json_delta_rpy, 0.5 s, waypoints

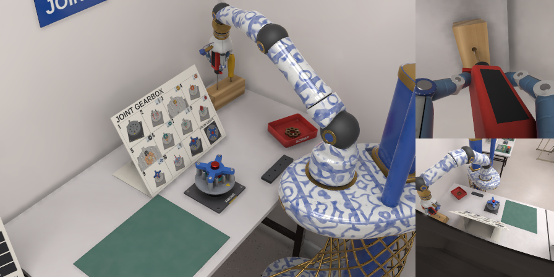R 275 -631 186, -3 -27 -96, -3 -96 27, 36, tips 0 -27 144, 26 19 145, -14 12 144. Base. Camera 663 1025 1148, -16 -77 -62, -98 20 0

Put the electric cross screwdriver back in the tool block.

{"arm": {"position": {"x": -1.5, "y": 3.9, "z": -48.4}, "rotation": {"roll": -1.6, "pitch": -0.5, "yaw": 0.7}, "grip": 0.16, "thumb": {"thumb_x": 0.0, "thumb_y": 28.1, "thumb_z": -15.3}, "index": {"index_x": -36.0, "index_y": -25.3, "index_z": -24.7}, "middle": {"middle_x": 31.3, "middle_y": -21.6, "middle_z": -27.6}}, "base": {"forward": 0.0, "left": -0.2, "turn_left": 0.0}}
